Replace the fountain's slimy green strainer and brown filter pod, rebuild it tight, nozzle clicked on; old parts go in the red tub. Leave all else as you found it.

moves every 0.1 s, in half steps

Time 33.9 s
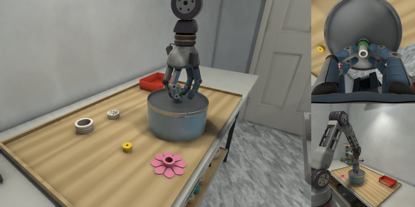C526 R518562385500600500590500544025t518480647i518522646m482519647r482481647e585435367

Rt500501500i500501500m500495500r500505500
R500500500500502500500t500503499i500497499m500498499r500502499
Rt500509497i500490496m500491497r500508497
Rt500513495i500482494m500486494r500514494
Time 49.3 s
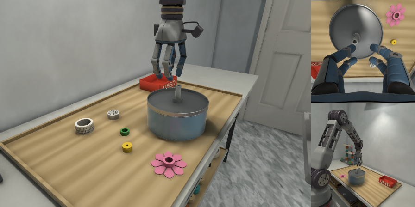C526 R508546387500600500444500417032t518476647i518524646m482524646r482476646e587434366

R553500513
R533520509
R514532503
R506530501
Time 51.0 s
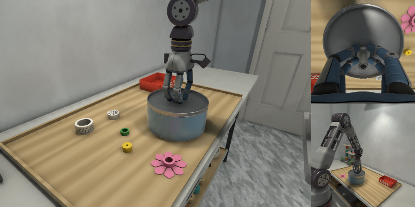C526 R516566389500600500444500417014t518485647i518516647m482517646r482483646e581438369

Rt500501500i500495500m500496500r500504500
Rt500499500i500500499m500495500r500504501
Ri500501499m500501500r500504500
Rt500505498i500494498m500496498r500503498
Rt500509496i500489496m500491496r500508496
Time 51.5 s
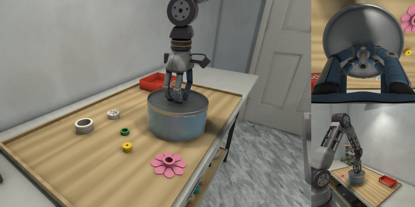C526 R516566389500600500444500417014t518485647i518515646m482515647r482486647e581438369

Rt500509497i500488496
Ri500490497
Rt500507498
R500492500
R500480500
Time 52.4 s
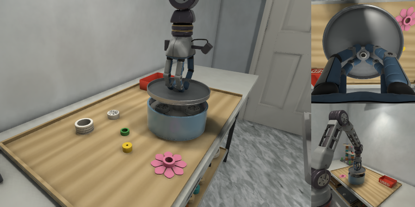C526 R516554389500600500444500417009t519488646i518513646m482513646r482487646e587435368

R503438506t499508497i500487495m500489496r500511496
R507448515t499509496m500488495r500512495
R517464535
R529482555
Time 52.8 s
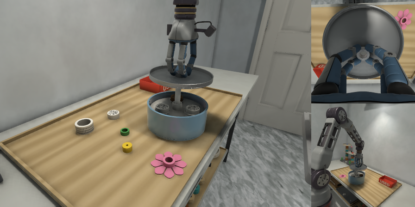C526 R518545394500600500444500417008t519488646i518512646m482513646r482487646e593432367

R539500577
R547510590
R549514598
R552516600
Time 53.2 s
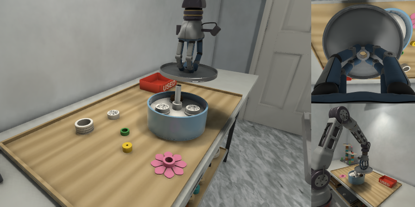C526 R528547412500600500444500417008t519488646i518512646m482513646r482487646e596432373

R551516598
R551518598
R549524594
R544538584
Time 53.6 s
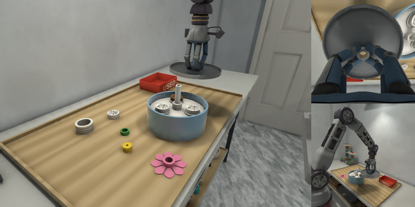C526 R538552432500600500444500417008t519488646i518512646m482513646r482487646e597434382

R534552565
R524566544
R512582523
R505598508
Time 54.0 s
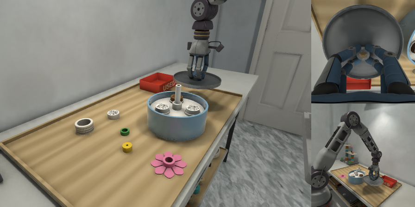C526 R542567440500600500444500417008t519489646i518512646m482513646r482487646e592439391

R500604502
R500600500
R500580498
R500552498
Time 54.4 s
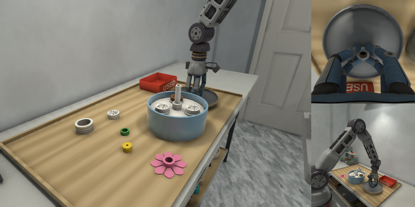C526 R542584440501600500444500417008t519489646i518512646m482513646r482487646e584447400

R500528500t500504499i500494498m500494498r500506498
R500514500t500499500i500499500m500499500r500501500
Ri500501500m500501500r500499500
hold
Rt500500499i500501500m500501500r500499500
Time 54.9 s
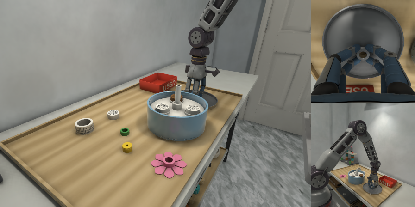C526 R542588440500600500444500417012t519487646i518514647m482515646r482485646e582449402

Rt500499500i500501500m500501500
Rt500494500i500505500m500505500r500495500
Rt499489500i500510499m500510500r500490500
Rt499489500i500511499m500511500r500489500
Rt499494500i500506500m500506500r500494500
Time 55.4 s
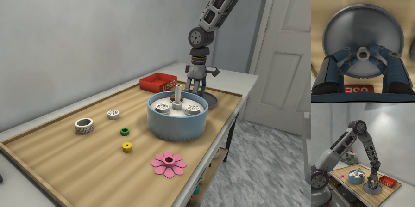C526 R542588440500600500444500417032t518476646i518523646m482524646r482476646e582449402

R500492500t500499500m500501500r500499500
R500482500
R500460498t500503500i500498500m500497500r500503500
R495438492i500496499m500496499r500503499
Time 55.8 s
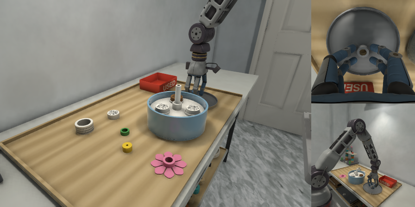C526 R542583440500600500444500417031t518477646i518523646m482523646r482477646e584447400

R488420479t500506499i500491498m500491498r500509498
R476416458t500499500i500501500m500501500r500499500
R468422439t500503499i500497499m500497499r500504499
R461434425t500498500i500503501m500503501r500497501
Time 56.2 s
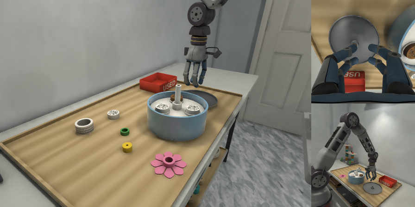C526 R538568432500600501444501417025t518479646i518520646m482520645r482480645e589439389

R458444420t500499501
R456448416
R456448414m500501501
R454448414
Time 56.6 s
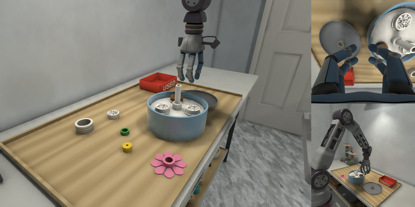C526 R529557415500600501444501417027t518478647i518521646m482522646r482478646e592434378

R454448414
R454448414
R458456420
R463466429
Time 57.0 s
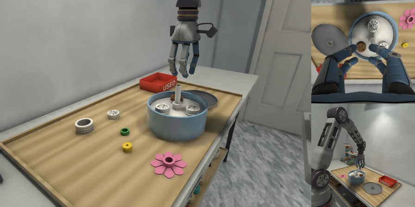C526 R520546396500600501444501417028t518478647i518521646m482522647r482478646e594432369

R471488447
R480512464
R490528481
R497532492
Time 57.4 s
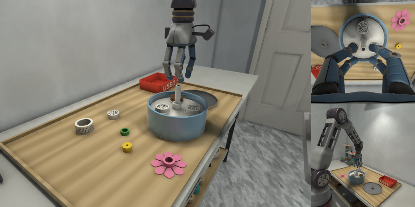C526 R516548389500600500444500417028t518478647i518521646m482522647r482478646e591433366

R500526500
hold
hold
hold
hold
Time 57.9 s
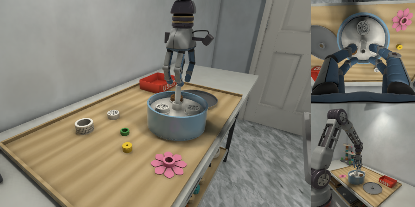C526 R516551389500600500444500417028t518478647i518521646m482522647r482478646e589433367

R500510500500482500500
R500524500500464500500
R500546498500454500500
R500562498500452502500t500503500i500499501m500498500r500501501
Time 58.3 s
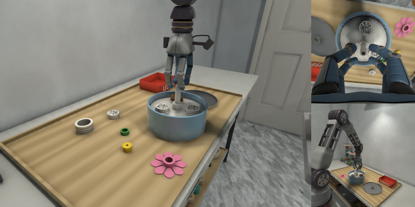C526 R516555389500600500462500408028t518478647i518521646m482522647r482478646e587434368

R500572500500452500500t500506500i500496501m500495500r500504501
R500570500500454500500i500495500m500495500r500504500
R500556500500470500500t500506500i500494500m500495500r500506500
R502536500t500506500i500494500m500495500r500506500
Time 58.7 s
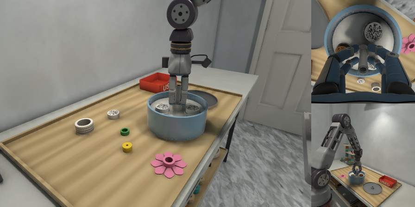C526 R516569389500600500491500400017t518484647i518517647m482517647r482482647e579439370

R500516500t500506500i500494500m500495500r500505500
Rt500506500i500494500m500495500r500506500
R500500500t500500499i500499500m500499500r500506500
Rt500503499i500497499m500498499r500502499
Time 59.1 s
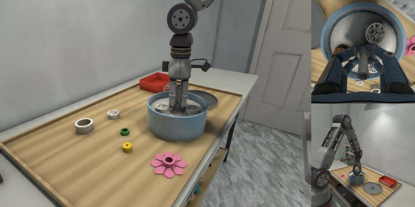C526 R516571389500600500491500400010t518488647i518513648m482514647r482488648e578440370

Rt500506497i500492496m500492497r500506497
hold
Ri500492497
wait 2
R500484500i500494498
R500468500
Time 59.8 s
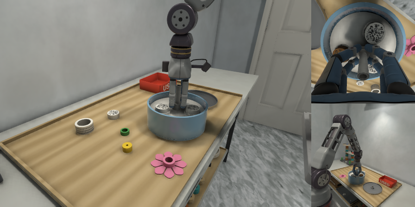C526 R516570389500600500491500400005t519490646i518511646m482513647r482488647e579439370

R500450500
R498438500
R500430500t500505498i500493497r500507497
R500430500m500492497r500508497
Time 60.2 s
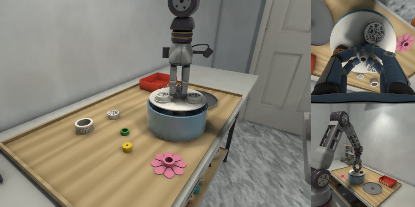C526 R516559389500600500491500400005t519490646i518511646m482513647r482488647e585435368

R500430500t499506498i500492497m500491497
R496432502
R491444513t499505498
R479460530
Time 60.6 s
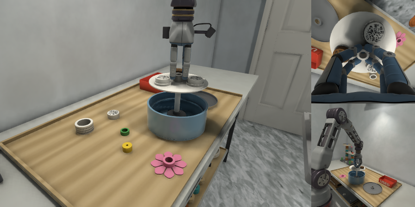C526 R516547389500600500491500400003t519491646i518510646m482512647r482488647e592432366

R463482554
R447500573
R438514586
R432516593
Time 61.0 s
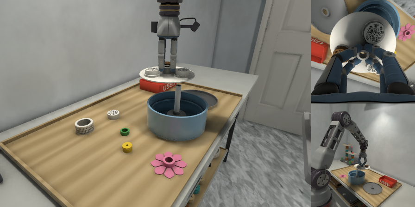C526 R506544403500600500491500400003t519491646i518510646m482512647r482488647e583437373

R433520595
R433522595
R436530590
R441540582
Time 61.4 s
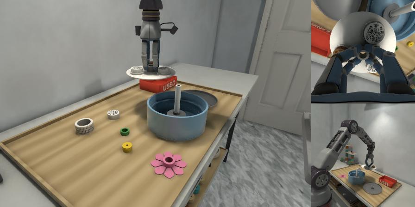C526 R492549422500600500491500400003t519491646i518510646m482512647r482488647e570449384

R456558562
R470572541
R486590519
R495604507
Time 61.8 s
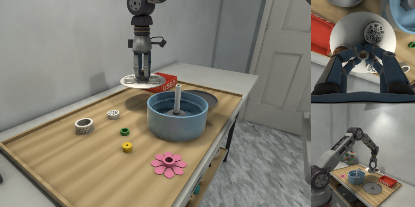C526 R485561431500600500491500400003t519491646i518510646m482512647r482488647e560460392

R500610500
R502602498
R502574498
R500546500
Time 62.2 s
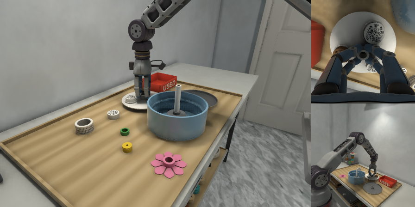C526 R485583431500600500491500400003t519491646i518510646m482512647r482488647e555469395

R498520500t499500499i500497498m500496498r500504498
R500510500t499493500i500505500m500504499r500496499
Rt499488500i500511500m500509500r500491500
R500500500t500488500i500512500m500510500r500491500
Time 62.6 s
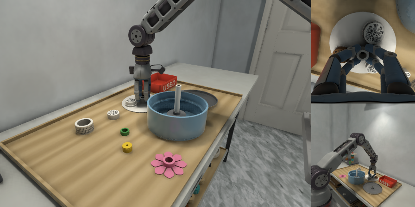C526 R485586431500600500491500400013t518485646i518514646m482515646r482484646e554470395

R500498500t500491501i500508501r500492501
Rt500497500r500497500
Rm500501500r500499500
Rt500501500
hold
R500492500
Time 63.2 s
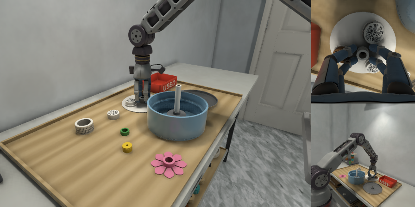C526 R485586431500600500491500400029t518478646i518522647m482522646r482478646e554470395

R500480500
R502458500500514500500i500498499r500501500
R508434497500536500500t500504499i500493498m500494499r500506499
R519416486500566500500t500501500i500498500m500499500r500501500
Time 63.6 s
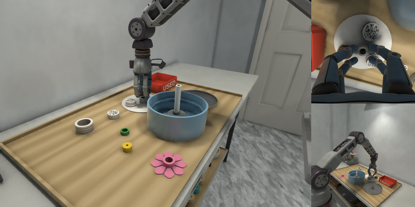C526 R485580431500600500485500401027t518478646i518522647m482522646r482478646e557466394

R533412469500596500500t500502500i500498500m500498500r500502500
R548420451500616500500t500499501i500502501m500501501r500499501
R560428438500624500500
R567438427500624498500r500499500
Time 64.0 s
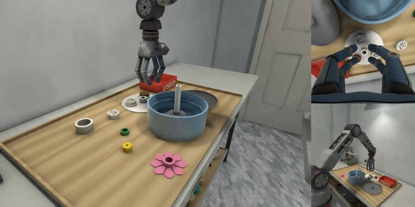C526 R494562423499600501419500441024t518479647i518520647m482520647r482480647e568451386

R569442421498624498500
R569444419500622500500
R568444415500620500500
R564450416500620498500
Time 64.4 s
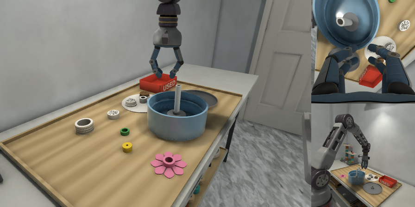C526 R509550406499600501402499522025t518479647i518520647m482521647r482479646e583438375

R559460422498620498500
R548478433498610500500
R535502450500590500500
R521522468500564498500
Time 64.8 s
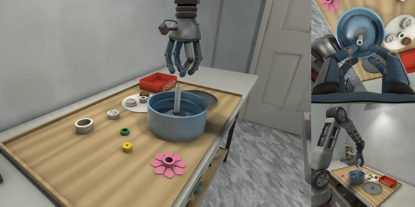C526 R519545393499600500443499582025t518479647i518520647m482521647r482479646e594431367

R509532485500532498500
R502528496
R498518500
hold
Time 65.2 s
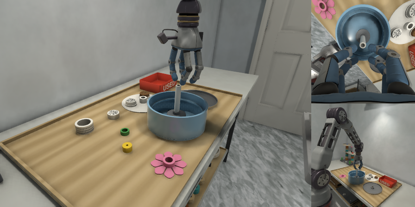C526 R520551391500600500456500590025t518479647i518520647m482521647r482479646e592432367

hold
hold
R500512500
R502524500t500503500i500498500m500497500r500501500
R502532498t500506500i500495500m500494500r500505500
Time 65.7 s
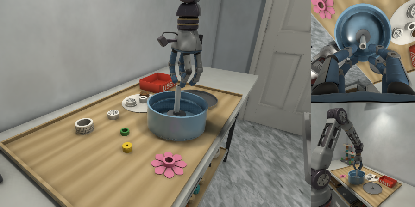C526 R520552391500600500455500589025t518479647i518520647m482521647r482479646e591433367

R500530498i500495500
R498520500t500506500i500495500m500494500r500505500
Rt500506500i500495500m500494500r500505500
Rt500501500i500499500m500495500r500505500
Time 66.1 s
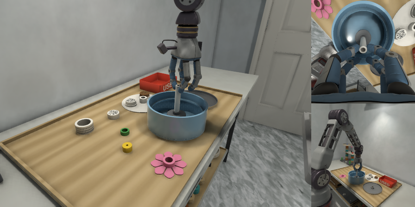C526 R520557391500600500455500589014t518486648i518516647m482513647r482485647e589434368

Ri500500499r500505500
Rt500508497i500491497m500493497r500506498
R500500500500502500500t500518492i500478490m500481490r500517491
Rt500526487i500467482m500471482r500527483
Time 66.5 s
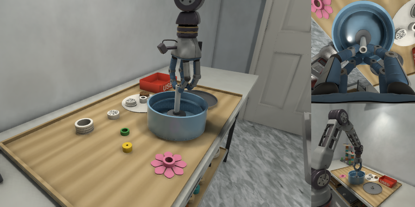C526 R520557391500600500456500590012t518487647i518515647m482505644r482493645e589434368

R500500500t500527486i500464480m500472482r500527483
Rt500526486m500474483
R500500502500494500500i500465480
R498500504500482500500
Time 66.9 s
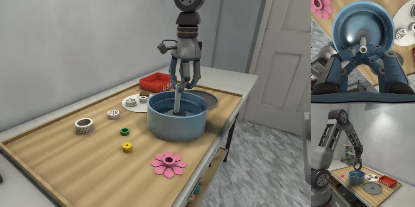C526 R520557391500600500456500590010t518488647i518514646m482504643r482494643e589434368

R498500504500478500500
R498500502500482502500
R498500502500490502500
hold
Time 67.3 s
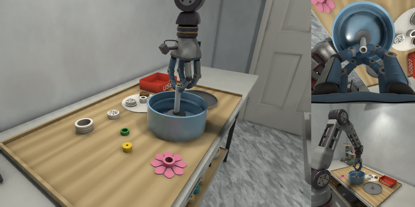C526 R520557391499600500444499583010t518488647i518514646m482504643r482494643e589434368

hold
R496498504500472500500
R495500509500440500500
R489500511500408500500
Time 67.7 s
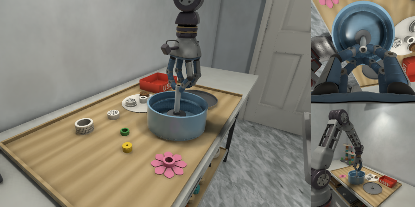C526 R519557392500600500429500570010t518488647i518514646m482504643r482494643e588434369

R485498509500392500500
R483498508500384500500
R482500504498382500500
R482500500498380500500
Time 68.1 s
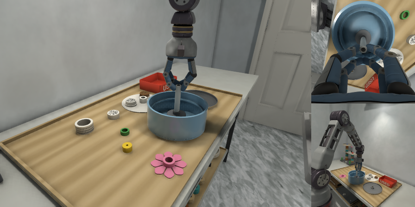C526 R516557393500600500400500500010t518488647i518514646m482504643r482494643e586435370

R482498498500380500500
R481498494500380500500
R485498489500382500500
R487498487500382500500
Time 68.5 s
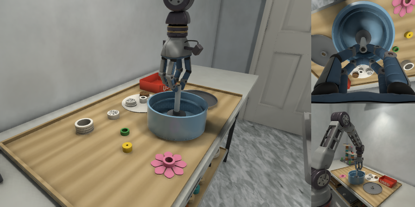C526 R513557392500600500432500426010t519488647i518514646m482504643r482494643e584436369

R491498485500380500500
R492498483498380500500
R496498482498380500500
R500498482498380500500
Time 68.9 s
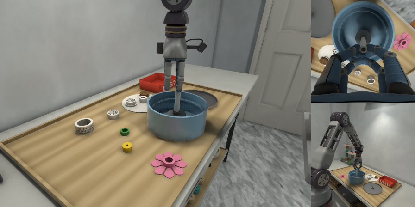C526 R512557389500600500499500400010t519488647i518514646m482504643r482494643e583436368

R504498482500384500500
R507498485500396500500
R509498489500414500500t500520490i500472486m500480488r500520489
R505498493500446500500t500507498i500490497m500493497r500507497
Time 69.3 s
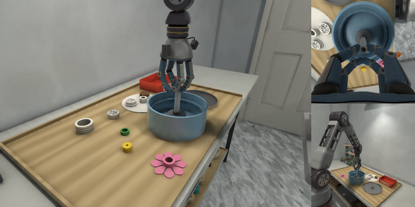C526 R513557386500600500568500427010t519488647i518514647m482504643r482494643e584436367

R502498496500474500500t500499500i500500501m500500501r500500501
Ri500501500m500501500r500499500
R500500500
Rt500500499i500500499m500500499r500500499
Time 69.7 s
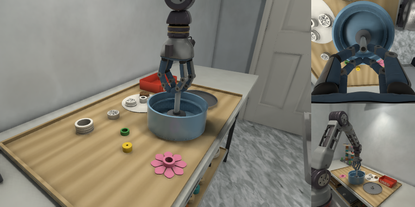C526 R513557385500600500580500440015t519486647i518516648m482506644r482491644e585435366

Rt500498499i500502499m500502499r500498499
Rt500494500i500505499m500509501r500493501
R500500500500502500500t500494500i500506499m500511502r500492502
R500500500500508500500t500497500i500503500m500510502r500492502
R498500502500526500500i500500501m500507502
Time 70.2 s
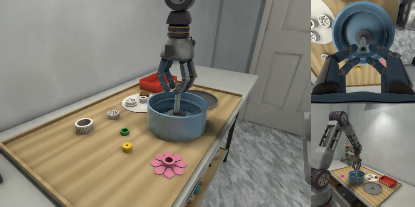C526 R513557385500600500580500439025t519480647i518521646m482514645r482485645e585435366

R495500507500556500500i500498500r500497501
R491500511500584500500i500498500r500498501
R491500515500604500500
R496502518500616500500
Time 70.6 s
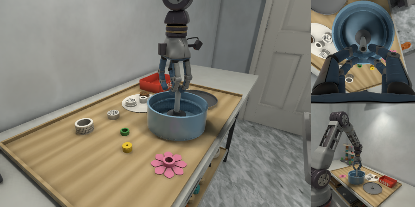C526 R512557387500600500538500407024t519480647i518520647m482519647r482481647e584436367

R500502518500620500500
R504500518500620500500
R506500518500620500500
R510500517500622500500
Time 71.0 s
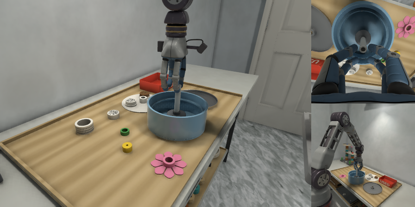C526 R512557391500600500457499410023t519480647i518520647m482519647r482481647e584436369

R513500513502622500500
R517498510502620500500
R517500506500620500500
R518500504500620500500
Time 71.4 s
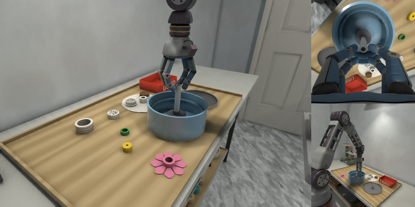C526 R515557393499600500404500472023t519480647i518520647m482519647r482481647e585436370

R518500498500620500500
R518500494500622500500
R517500492500622500500
R515500489500620500500
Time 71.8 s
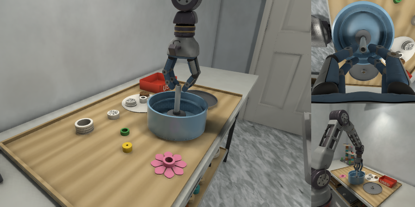C526 R518557393499600500410499544023t519480647i518520647m482519647r482481647e588434369

R513500485500620500500
R508500483500620500500
R504500484500622500500
R500500482500622500500
